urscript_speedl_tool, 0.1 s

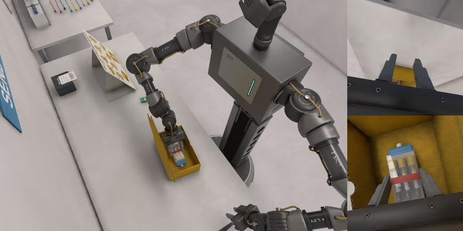R 15 1246 577, 19 87 -46, -93 0 -37, 55. L 255 1148 240, -35 87 36, -82 -9 -56, 35. Base. Camera 1289, 0 84 54, 100 0 0

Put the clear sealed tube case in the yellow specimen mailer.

speedl(in_tool([0.000, 0.000, 0.000, 0.00, 0.00, 0.00]), a=5) # right
rq_move(94) # right
speedl(in_tool([0.000, 0.000, 0.000, 0.00, 0.00, 0.00]), a=5) # left
rq_move(174) # left
set_base([0.000, 0.000, 0.00])
